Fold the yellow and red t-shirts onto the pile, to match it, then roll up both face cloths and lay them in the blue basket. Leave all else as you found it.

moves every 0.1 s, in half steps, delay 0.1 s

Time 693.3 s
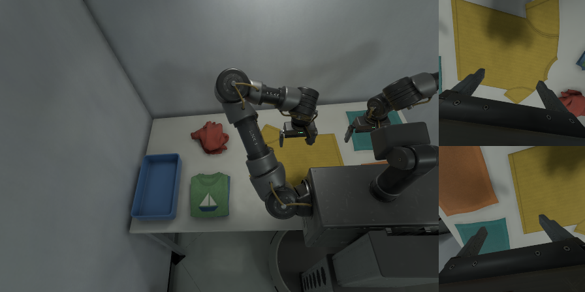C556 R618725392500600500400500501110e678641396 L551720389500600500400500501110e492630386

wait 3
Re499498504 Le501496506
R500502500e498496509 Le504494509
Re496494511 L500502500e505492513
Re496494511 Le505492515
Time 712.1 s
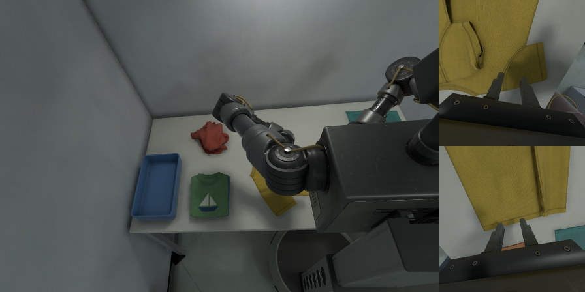C556 R606755372500599512501488599034e637657408 L530756357500600495499495400035e486668399

hold
L500500500 B496500500
B483500500
B467500501
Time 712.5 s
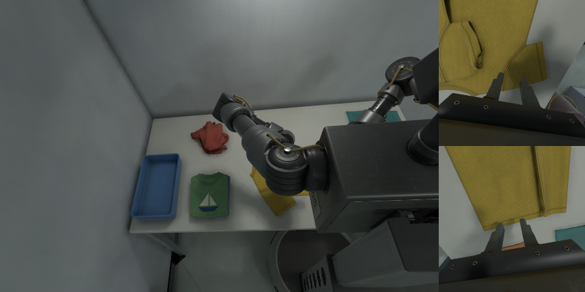C556 R606755371500599511501489599034e637657407 L530756356500600494499494400035e486668399

R500496492500500500500 B455500501
B454500501
B461500501
B476500501
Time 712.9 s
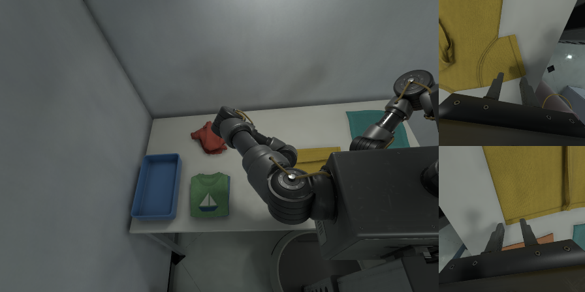C556 R605754352500599511501489599034e637657392 L529756337500600495499495400035e486668383

hold
hold
R499502506
hold
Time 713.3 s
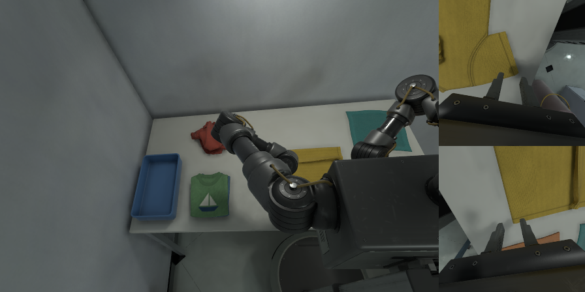C556 R605755350500599511501489599034e637657385 L529756334500600495499495400035e485668377

hold
hold
hold
hold
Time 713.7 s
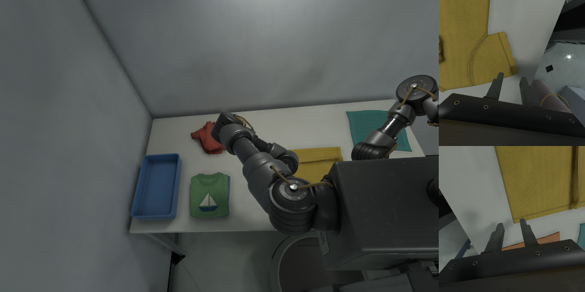C556 R605754349500599511501489599034e637657386 L529756334500600495499495400035e485668377

hold
hold
hold
R501512504498500500500 L500510498504500499500
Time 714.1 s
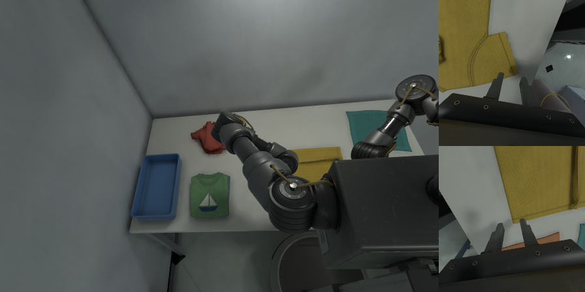C556 R605755350500599511501489599034e637657386 L529756334500600495499495400035e485668377

R504524509 L500520498506500501497
R505530513496500501500 L499528496506500501500
R504530511496500501500 L500526498508500500500
R504530511496500499500 L499526496508500500500
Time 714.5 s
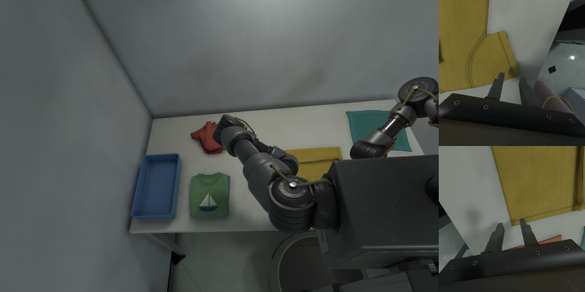C556 R606759351500600509501491600034e640660386 L529760334500600498499498400032e486671376

R504530509496500499500 L499526496508500500500
R502530512496500501500 L497528496508500500500
R502528512496500501500 L497526496508500498500
R504518507 L500516498
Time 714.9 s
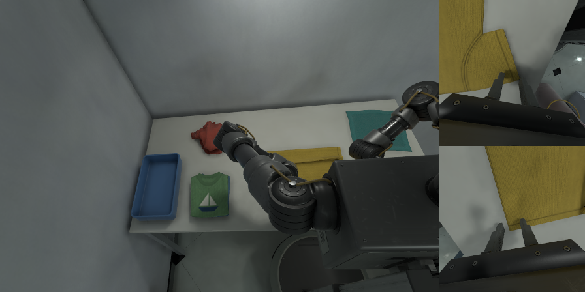C556 R606765354500600506501494600034e645664385 L529765333499600504499504400032e486677373

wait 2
R500500500
hold
R500502500 L500502500
R500506500 L500506502
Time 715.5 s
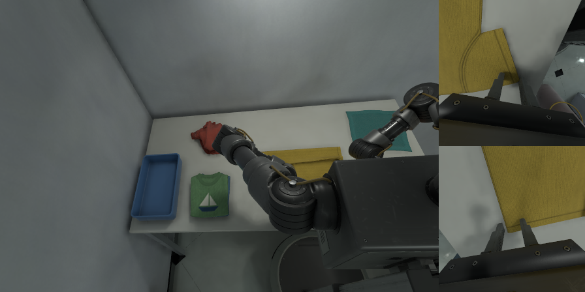C556 R607767354500600505501495600034e647666385 L529767333500600505499505400032e485680371

R500508500 L500508502
R500508500 L500508500
R500508500 L500508500500502500500
R500510500 L500508500
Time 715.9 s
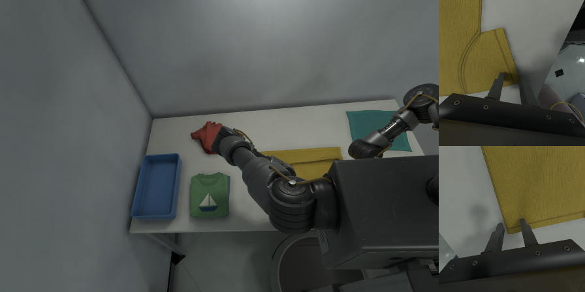C556 R606768354500600505501495600034e647667384 L529768333500600505499505400032e483680370

R500510500 L500508500
R500510500e512514498 L500510500
R500500500e500500500 L500500500
hold
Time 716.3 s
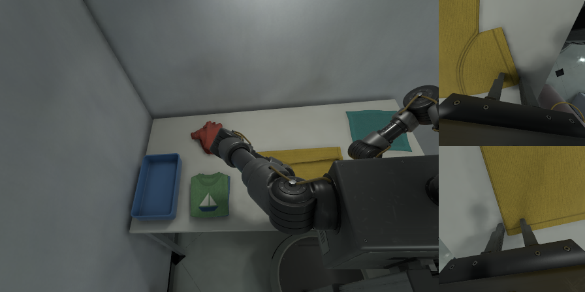C556 R606769354500600505501495600034e647668384 L529769333500600505498505400032e482681369

R500500500500500500497
R500500500
hold
hold
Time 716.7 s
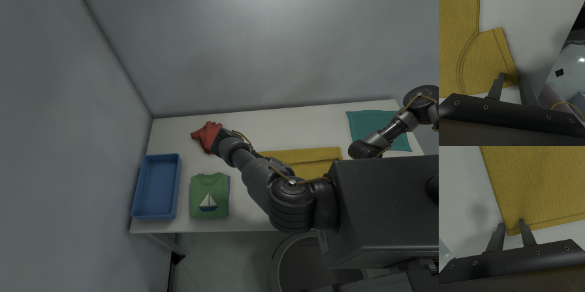C556 R606769354500600505501495600031e647668384 L529769333500600505498505400032e482681369

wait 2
R500502500
R500504500 L500502500
R500506500 L500504500
hold
